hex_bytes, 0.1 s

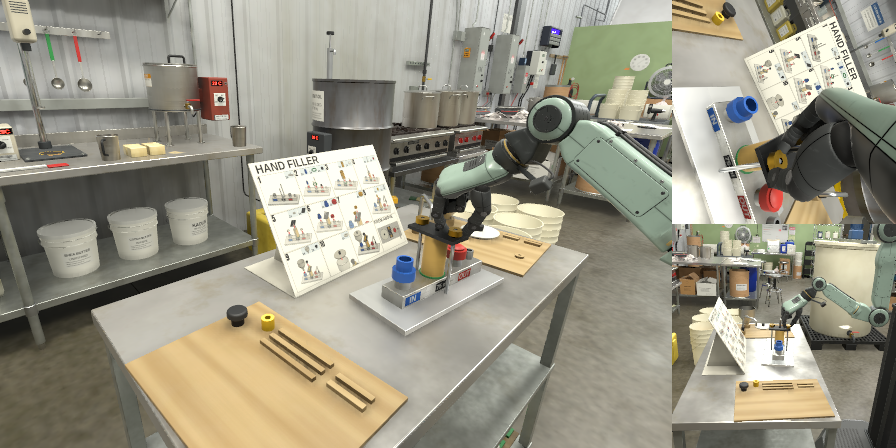R 245 270 705, 10 94 33, -93 -3 36, 11, tips 19 34 148, 23 74 150, 8 54 76, -13 51 68. Base. Camera 437, 1 36 93, 100 -3 0

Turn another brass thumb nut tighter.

7FF80780084D7FA8D4FFF800800800800800800800800800800800800800800800
